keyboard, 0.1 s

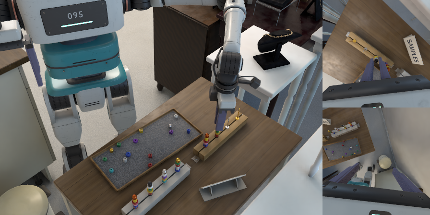R -378 583 644, 0 100 0, -95 0 -30, 128. L 194 870 770, 0 100 0, 1 0 -100, 19. Camera 966, 0 72 70, 100 0 0

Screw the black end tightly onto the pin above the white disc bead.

L> q12
